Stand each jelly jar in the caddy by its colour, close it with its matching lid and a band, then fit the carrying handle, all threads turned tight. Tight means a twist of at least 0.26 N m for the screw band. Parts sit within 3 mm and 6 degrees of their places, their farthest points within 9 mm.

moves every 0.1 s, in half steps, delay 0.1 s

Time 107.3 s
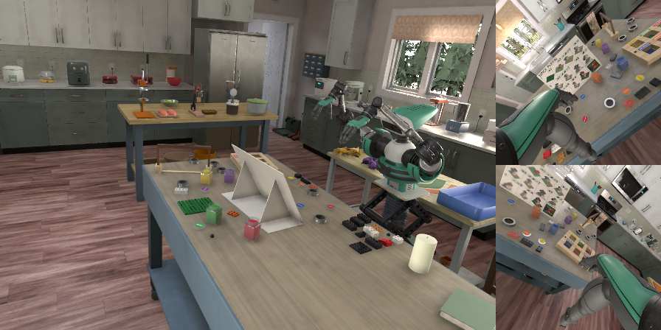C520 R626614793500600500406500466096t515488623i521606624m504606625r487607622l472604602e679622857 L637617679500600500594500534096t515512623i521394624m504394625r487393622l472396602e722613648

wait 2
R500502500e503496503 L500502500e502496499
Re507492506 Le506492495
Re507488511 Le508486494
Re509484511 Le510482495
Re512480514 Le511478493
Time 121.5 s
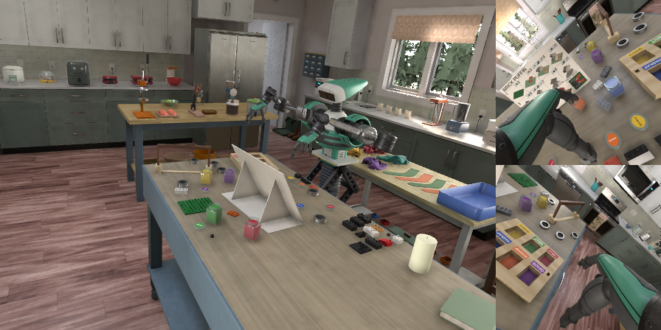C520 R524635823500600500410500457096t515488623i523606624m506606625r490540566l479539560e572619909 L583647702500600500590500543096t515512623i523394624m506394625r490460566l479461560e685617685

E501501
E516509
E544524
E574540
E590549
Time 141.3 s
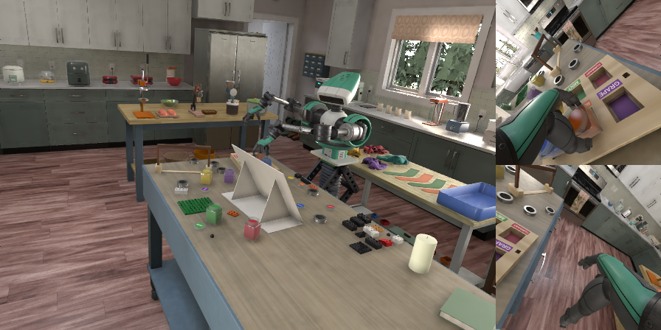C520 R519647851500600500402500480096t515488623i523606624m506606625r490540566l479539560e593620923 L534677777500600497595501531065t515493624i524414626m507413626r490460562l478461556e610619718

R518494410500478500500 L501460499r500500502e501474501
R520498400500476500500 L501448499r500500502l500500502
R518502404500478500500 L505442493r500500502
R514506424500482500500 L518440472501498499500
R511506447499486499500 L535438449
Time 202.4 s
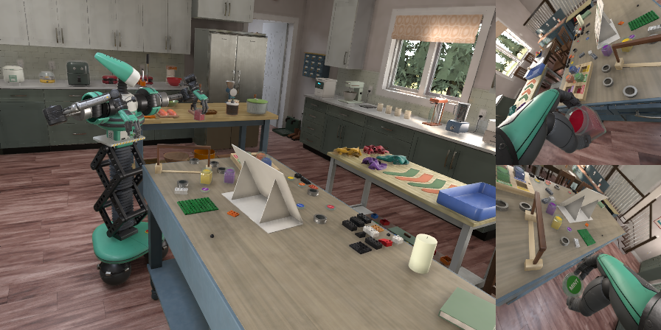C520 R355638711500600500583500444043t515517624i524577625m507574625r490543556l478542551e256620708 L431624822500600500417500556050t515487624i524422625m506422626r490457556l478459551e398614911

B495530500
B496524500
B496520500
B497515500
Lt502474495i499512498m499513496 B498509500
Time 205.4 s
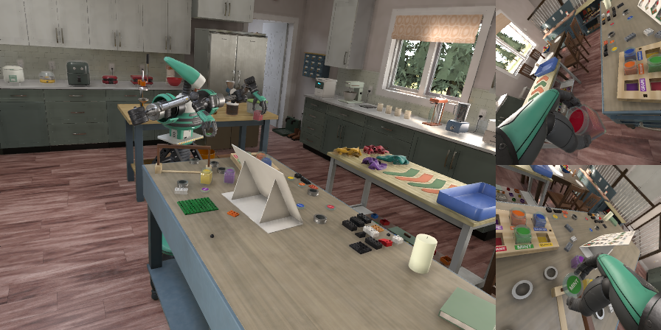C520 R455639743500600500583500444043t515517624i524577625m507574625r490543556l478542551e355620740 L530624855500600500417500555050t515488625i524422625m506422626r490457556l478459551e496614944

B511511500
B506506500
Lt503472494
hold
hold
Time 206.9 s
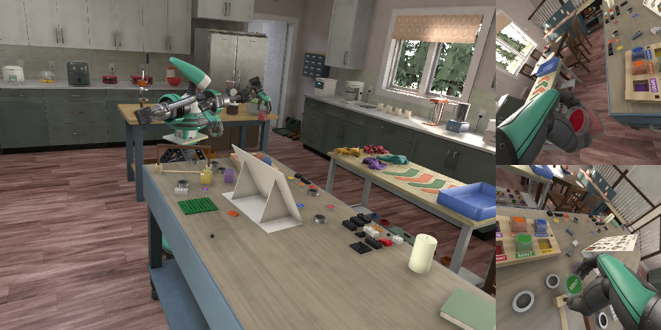C520 R462639744500600500583500444043t515517624i524577625m507574625r490543556l478542551e362620741 L537624856500600500417500555050t516487625i524422626m506422626r490457556l478459551e504614945

E421500
E389500
E363500
E345500
E338500
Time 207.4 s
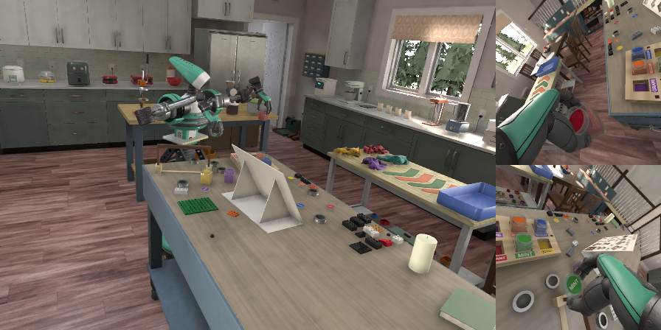C520 R462639744500600500583500444043t515517624i524577625m507574625r490543556l478542551e362620741 L537624856500600500417500555050t516487625i524422626m506422626r490457556l478459551e504614945

E341500
E355500
E378500
E409500
E445500
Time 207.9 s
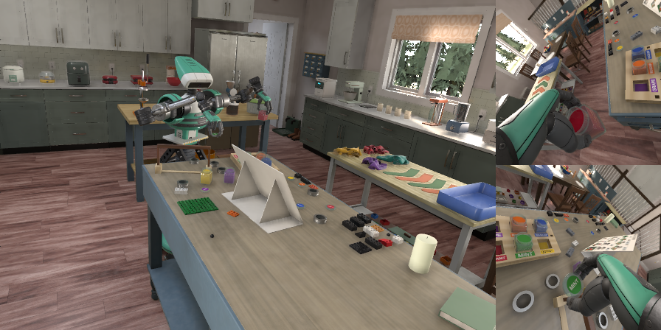C520 R462639744500600500583500444043t515517624i524577625m507574625r490543556l478542551e362620741 L537624856500600500417500555050t516487625i524422626m506422626r490457556l478459551e504614945

hold
Lt500473495m500513497
hold
hold
hold
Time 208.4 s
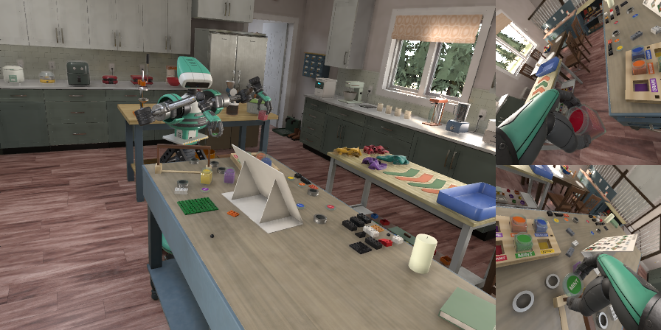C520 R462639744500600500583500444043t515517624i524577625m507574625r490543556l478542551e362620741 L537624856500600500417500555050t514487624i524422626m506422626r490457556l478459551e504614945

hold
L489506482500506500500
L479518460500510500500t502474495m500514496
L467532433500518500500
L459540417501522498500t502475495i498512498m500513496
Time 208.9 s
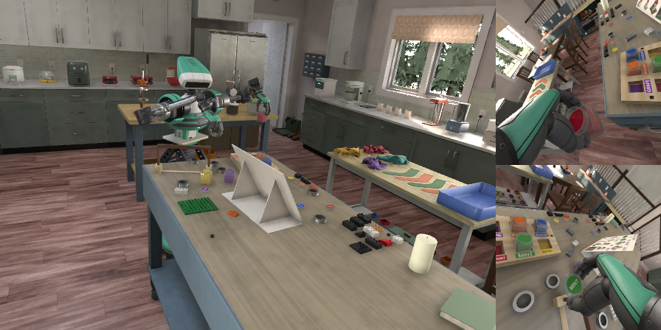C520 R462639744500600500583500444043t515517624i524577625m507574625r490543556l478542551e362620741 L533627849500600500421500561050t514487624i524422626m507422626r490457556l478459551e506614942

L454544410501524498500t502475496
L453544407500524500500
L453544407498526499500t503473495i499513498m499514496e524500440
L454546410498526499500t503472494
L454544410498526499500t503470494i499514498m499515496
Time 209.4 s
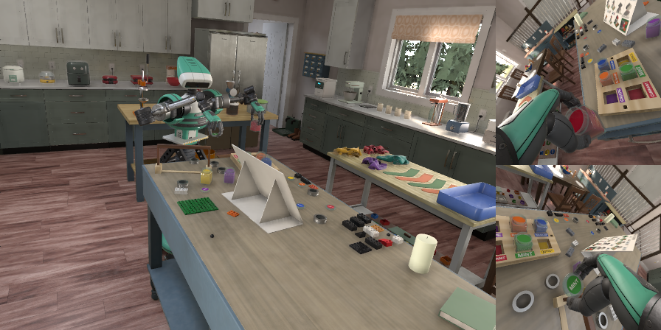C520 R462639744500600500583500444043t515517624i524577625m507574625r490543556l478542551e362620741 L523638828501600500434500576050t515488625i524422625m506422626r490457556l478459551e512615930

L453544409500524500500
L455544408500524500500t502469493i499515497
L455546408498526499500e512510422
L454546410498526499500t502470494e507512422
L455546413499524497500t502471494i499514498e504514424
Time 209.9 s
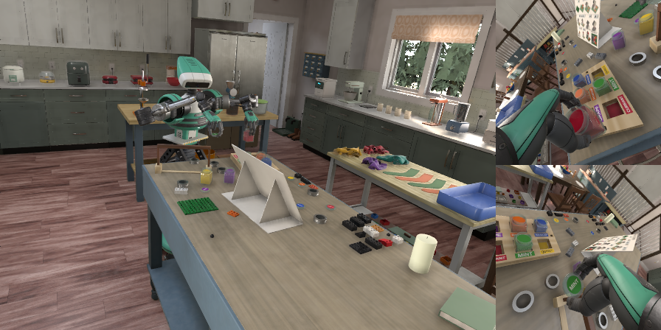C520 R462639744500600500583500444043t515517624i524577625m507574625r490543556l478542551e362620741 L511650804501600500453500588050t515487624i524422625m506422626r490457556l478459551e517617910

L459554417498524499500e499522424
L465558428498524499500t502472495i499513498m500514496e497526436
L476558452498516499500t502473495e497526461
L489544475498508499500t501474495m500513496
L497524494i498512498m499513497
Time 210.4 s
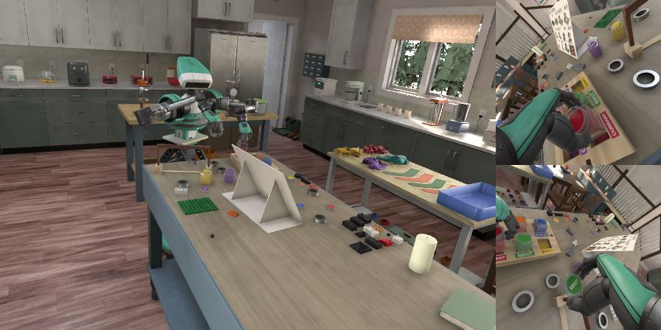C520 R462639744500600500583500444043t515517624i524577625m507574625r490543556l478542551e362620741 L502665786502600500470500595050t515487625i524422626m507422626r490457556l478459551e517623893

L499510502t501475496
L501496503498500499500
Lt502474495i499513498
L502498501t502472495m500514496
L503500506
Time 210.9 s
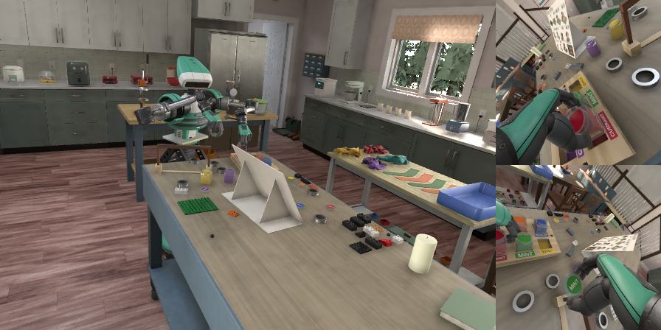C520 R462639744500600500583500444043t515517624i524577625m507574625r490543556l478542551e362620741 L502667786502600500470501596050t515488625i524422626m506422626r490457556l478459551e517624892

L509504512t502470494i499514498m500515496
L512506516498500499500
L509506517
L505504512t502471494
hold
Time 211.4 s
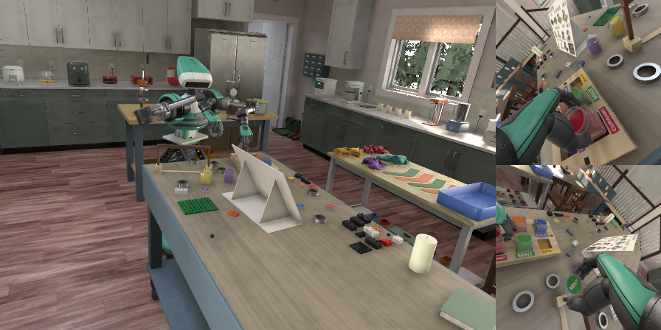C520 R462639744500600500583500444043t515517624i524577625m507574625r490543556l478542551e362620741 L504669789502600499470502595050t515487625i524422626m506422626r490457556l478459551e517625896

Lt502472495m499514496
L498496499
hold
L500500500
L500506500t502473495i499513498
L500510500
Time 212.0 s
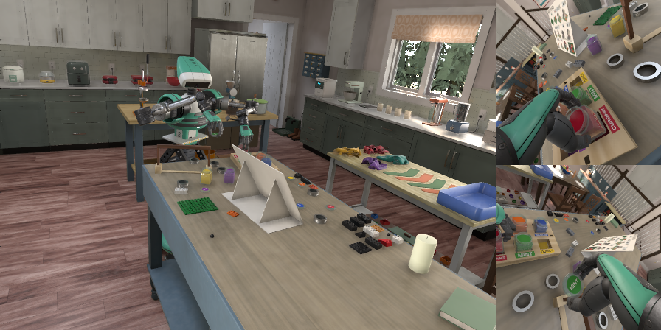C520 R462639744500600500583500444043t515517624i524577625m507574625r490543556l478542551e362620741 L504670789502600499470502595050t515488625i524422626m506422626r490457556l478459551e517626896

L498510499
L499510502
L499510502
L500514500
L501510498
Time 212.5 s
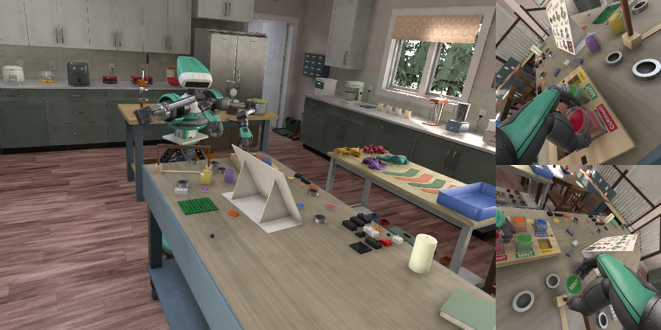C520 R461639744500600500583500444043t515517624i524577625m507574625r490543556l478542551e362620741 L504673789502600499470502595050t515488625i524422626m506422626r490457556l478459551e517627896

L500508500
L499508502
L499510502
L500510500
L500508500
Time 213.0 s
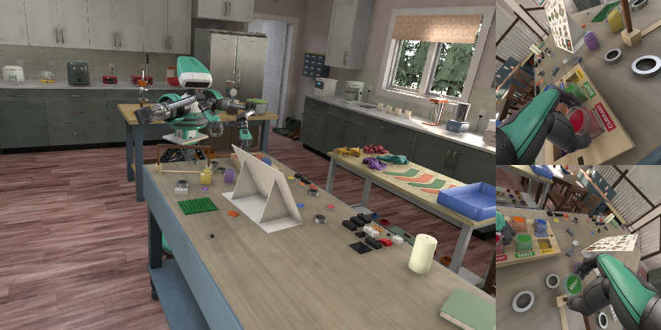C520 R461639744500600500583500444043t515517624i524577625m507574625r490543556l478542551e362620741 L504676789502600499470502595050t515488625i524422626m506422626r490457556l478459551e517628896

L500508500
hold
hold
L499500502499498502500t500479497i499510499m500510498
L500498500t500493500i500503500m500504500
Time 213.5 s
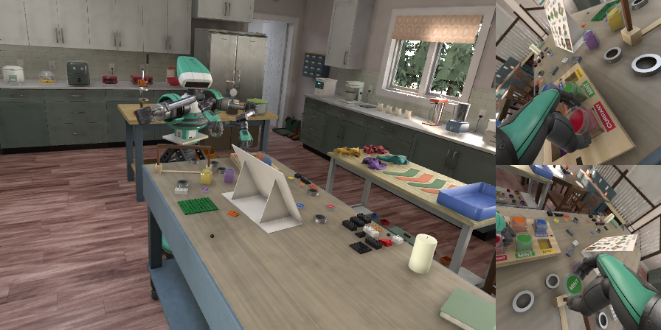C520 R461639744500600500583500444043t515517624i524577625m507574625r490543556l478542551e362620741 L504677789502600499470502595050t515488625i524422626m506422626r490457556l478459551e517629896

L500498500500498500500t500501500i500499500m500499500
Lt501501500i500499500
Lt501501500i500498500m500498500
Lt500502500i500498500m500498500
Lt500505500i500494500m500494500r500501501l500501501
Li500494500m500494500r500503503l501502503
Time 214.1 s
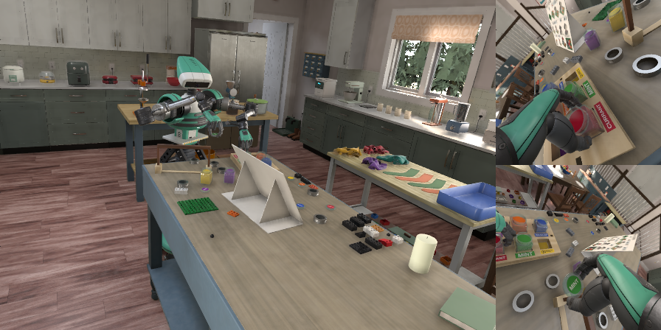C520 R461639744500600500583500444043t515517624i524577625m507574625r490543556l478542551e362620741 L504677789502600499469502595057t515491625i524419626m506419626r490457556l478459551e517629896

Lt500502499m500495499r500502506l500502505
L499498502m500498499r500500505l500501503
L499484502t500499500r500500503l500500502
L500464500r500500502l501500502
R514504508 L500448500500498500500r500500502e502472497
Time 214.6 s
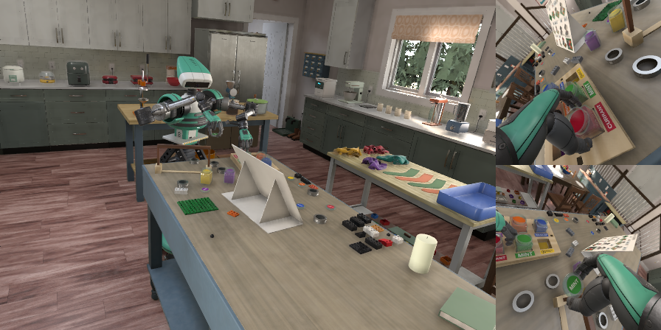C520 R461639744500600500583500444043t515517624i524577625m507574625r490543556l478542551e362620741 L504675789502600499469502595065t515494624i524414626m506413625r490459562l478461556e517629896

R532512516 L499440502r500500502e502466501
R556524527 L511438525500490500500r500500502l500500502
R576530536 L530438556500480500500r500500502
R587536545 L544454585501474503500l500500502
R591534547498498499500 L550466599501472503500
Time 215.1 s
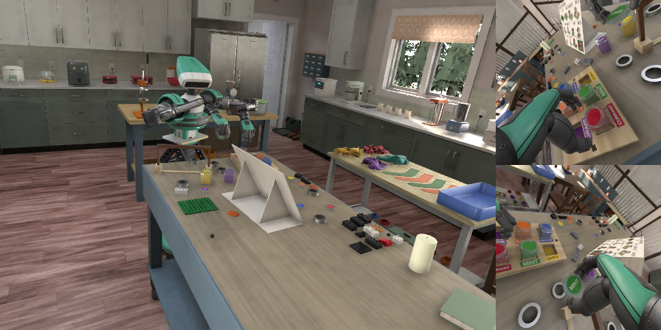C520 R474644750500600500583500444043t515517624i524577625m507574625r490543556l478542551e373621739 L508660796502600499460502592065t515493624i524414626m506413625r490459565l479461559e517622901

R591534547 L550474604501472503500
R589534546 L550476604502472501500e484488594
R587536545e591508514 L551476602502472501500
R587540542500498500500e589506520 L551476602502472501500
R581542539 L551476602502472501500
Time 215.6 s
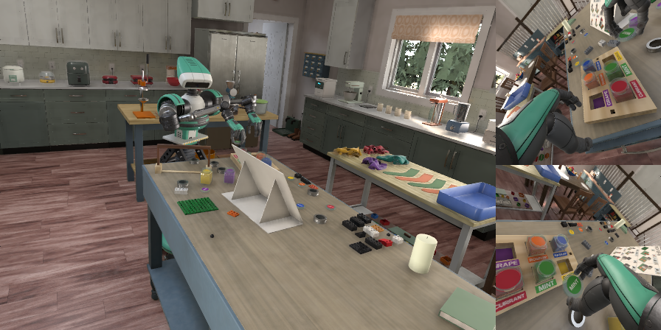C520 R497653762500600500583500445043t515517624i524577625m507574625r490543556l478542551e398625740 L521653822501600499439501579065t515493624i524414626m506413625r490459566l479461560e514619924

R572552536 L550478604502472501500
R551552524 L551476602502472501500
R527548513498500499500 L550476599501472503500
R510528503 L541480585502476501500
L530484565502482501500
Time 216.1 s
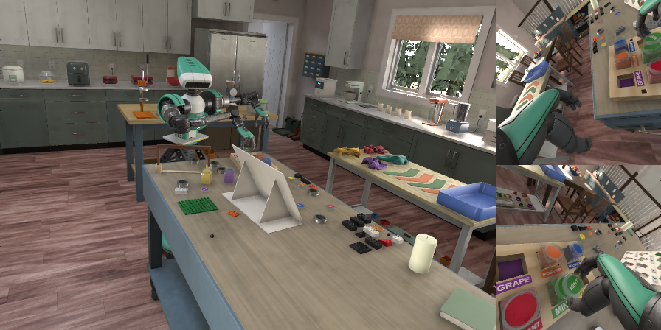C520 R511666768499600499584500446043t515517624i524577625m507574625r490543556l478542551e412629745 L534648848500600499421500561065t515493624i524414626m506413625r490459566l479461560e504620945

L518490538502490501500
L508496514500496500500
hold
hold
hold
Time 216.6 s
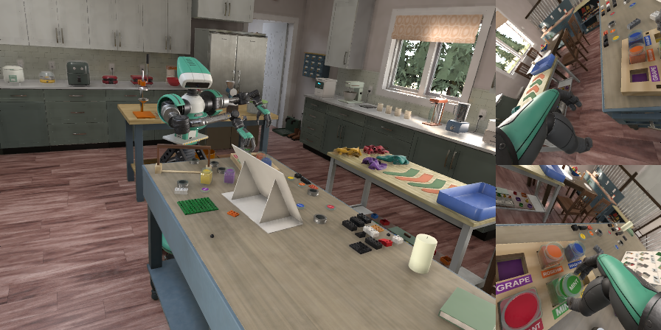C520 R511666768500600499584500446043t515517624i524577625m507574625r490543556l478542551e413629745 L537646855500600500417500556065t515493624i524414626m506413625r490459566l479461560e500620950

hold
R499500502
R501504503
R501508503
R502510501
R502510501
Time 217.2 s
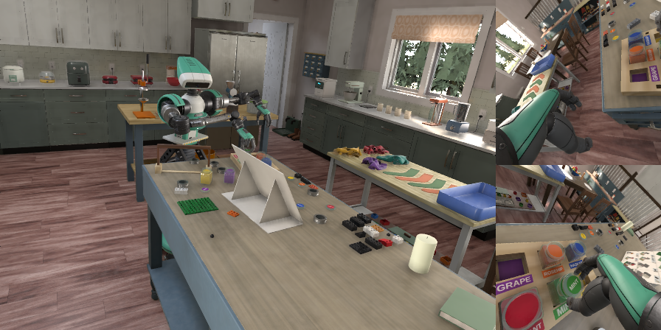C520 R511667768500600499584500445043t515517624i524577625m507574625r490543556l478542551e413630745 L537646855500600500417500556065t515493624i524414626m506413625r490459566l479461560e500620950

R499510502
R499510502
R500510500
R500508500
hold
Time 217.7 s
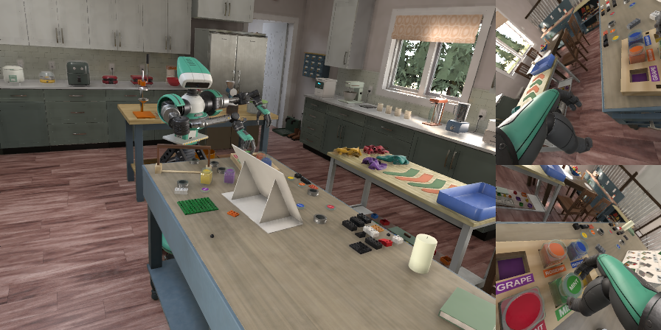C520 R511670769500600499584500446042t515518624i524577625m507574625r490543556l478542551e413631745 L537646855500600500417500556065t515493624i524414626m506413625r490459566l479461560e500620950

R500500500
Rt502518497m500493498
R500500500
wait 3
Rt502517497i498490499
R499500502500498500500t501508499i499495500m500497499
Rt500499500i501500500m500501500
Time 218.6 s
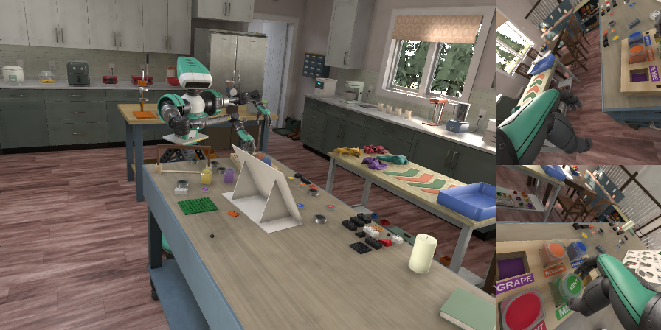C520 R511670769500600499584500446043t515517624i523577626m507574625r490543556l478542551e413631745 L537646855500600500417500556065t515493624i524414626m506413625r490459566l479461560e500620950

Ri500501500
Rt500498500i500501500m500501500
R498500499t500498500i500502500m500502500
Rt500497500i500503500m500503500
Rt500493500i500508500m500509500r500498503l500499501
Rt500495500i500506500r500498506l501498505
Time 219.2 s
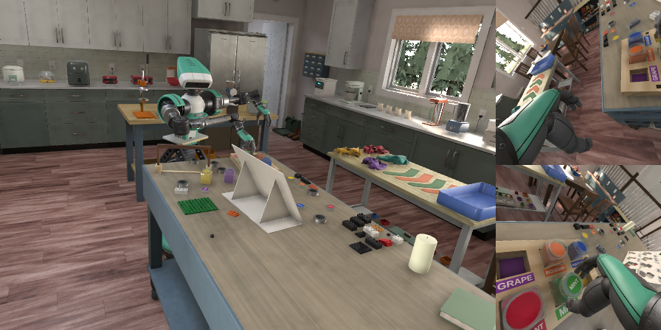C520 R511670769500600499584500446051t515513625i524581626m506578625r490543556l478542551e412631745 L537646855500600500417500556065t515493624i524414626m506413625r490459566l479461560e500620950

Ri500502500m500505500r500499504l500499504
Rr500501505l500499503
Rr500499505l501498503
R500494500t500496500i500503500m500504500r500499505
R499476497t500493500i500506500m500507500l501499502
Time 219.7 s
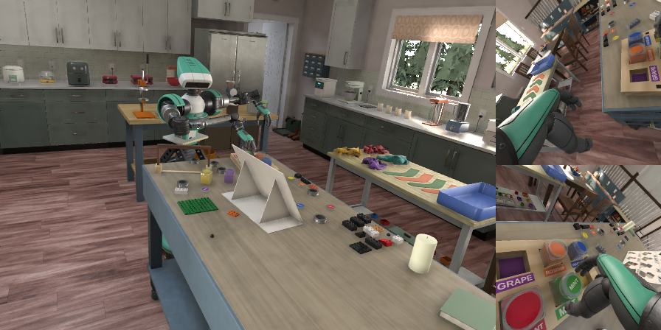C520 R511670769500600499584500446060t515509625i524585626m507584625r490540564l479539557e412631745 L537646855500600500417500556065t515493624i524414626m506413625r490459566l479461560e500620950

R494458485500496500500l500500501
R481458452501490498500
R466470417500486500500l500501501
R456480395502484501500
R453486391502482501500l500501501
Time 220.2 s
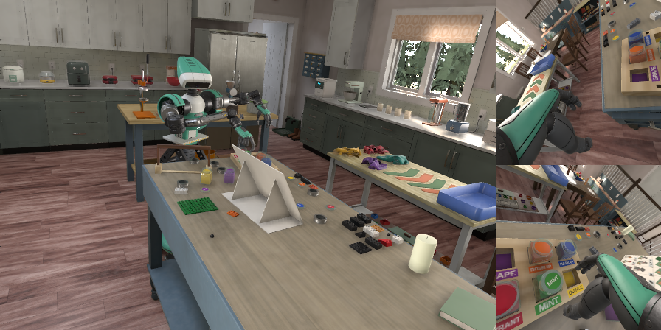C520 R506662757500600499588500452073t515502625i524591626m507591625r490540566l479539559e406629743 L537646855500600500417500556065t515493624i524414626m506413625r490459566l479461560e500620950

R455492392501480498500e431496484
R457494393500482500500e440494489
R457496393500482500500e447494493
R456500395500482500500
R457506393500482500500
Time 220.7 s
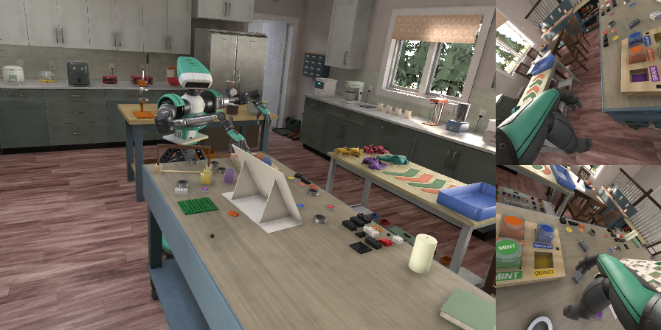C520 R494660727500600500595500469073t515502625i524591626m507591625r490540566l479539559e387628739 L537646855500600500417500556065t515493624i524414626m506413625r490459566l479461560e500620950

R457512393500482500500
R458518396500482500500
R460522404500482500500
R470526430500488500500
R481528457500494500500
